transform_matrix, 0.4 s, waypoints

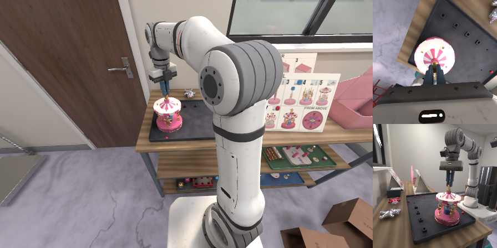R 525 225 209, 0 -1 -100, 61 -79 1, 7. Base. Camera 5 147 518, 71 -3 -71, -4 -100 0
matrix: 0.795 0.607 0.002 0.525 0.607 -0.795 -0.006 0.225 -0.002 0.006 -1.000 0.209; gripper: 0.007
base: 0.000 0.000 0.000

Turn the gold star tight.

matrix: 0.793 0.609 0.004 0.525 0.609 -0.793 -0.005 0.224 0.000 0.007 -1.000 0.208; gripper: 0.047
